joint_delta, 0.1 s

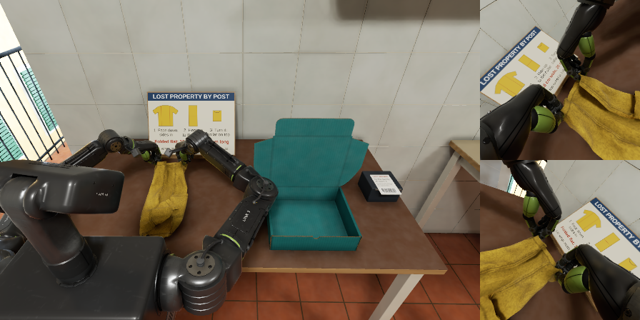R joints 82 28 -71 81 67 -59 18, 630 -56 907, 14 10 -99, 81 56 17, 0, tips 16 49 120, 23 59 126, 4 51 123, -13 51 122, -27 52 110. L joints 77 28 -62 81 64 -63 13, 629 63 907, 14 -10 -99, -80 58 -17, 0, tips 14 -50 120, 20 -58 125, 4 -53 123, -13 -52 122, -28 -53 109. Torso joints 293. Base. Camera -241 -301 1572, 80 1 -60, 1 -100 -1

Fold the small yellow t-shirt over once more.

R498506502511495504507500t504530479i496474488m501492496r500501500l500500500 L499505502511495501509500t507470480i500524489m501508496r500500500l500500500 B500500500
